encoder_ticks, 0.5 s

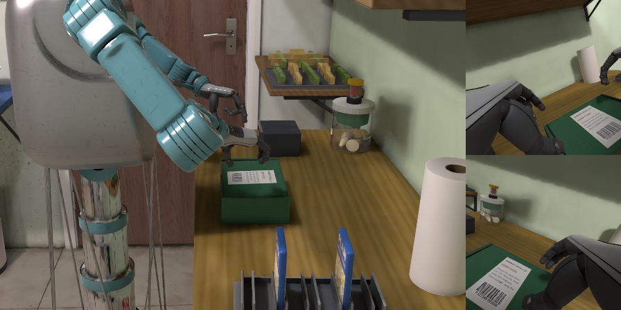R joints 42 44 -91 127 -13 -67 113, 363 -72 159, 22 43 -88, 98 -11 19, 61, tips 15 9 124, 21 84 125, 4 85 125. L joints 25 66 -68 123 163 20 -80, 372 150 184, 20 -54 -82, -90 24 -37, 40, tips 15 -9 124, 16 -84 126, 6 -44 74. Torso joints 547. Base. Camera 62 -1384 702, 19 91 -37, 98 -20 1
2523,2548,1014,3490,1904,1281,3338,61,15,9,124,21,84,125,4,85,125,2338,2796,1274,3450,3906,2275,1138,40,15,-9,124,16,-84,126,6,-44,74,547,0,0,2048

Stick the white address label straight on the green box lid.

2502,2726,1019,3577,1819,1402,3373,61,15,9,124,21,84,126,4,85,125,2339,2796,1273,3451,3908,2275,1137,40,15,-9,124,16,-84,126,6,-43,74,546,0,0,2048
